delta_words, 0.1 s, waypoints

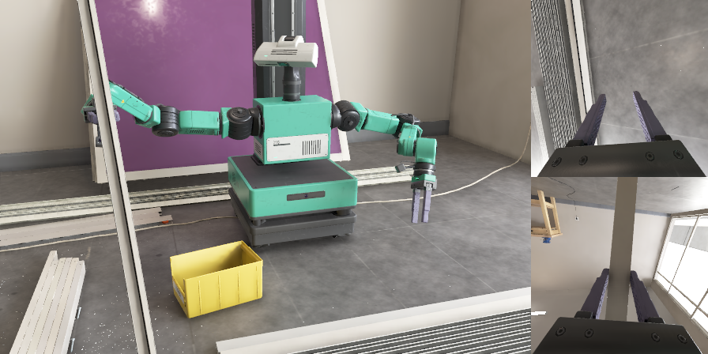R -384 223 1135, 41 -7 -91, 91 0 41, 38. L 476 614 1406, -15 88 -45, -22 41 88, 50. Camera 791, -1 31 95, 100 2 0

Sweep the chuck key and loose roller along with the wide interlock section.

R right 3 down 9 near 6 tipnear 1 close 8 L down 1 tipaway 0
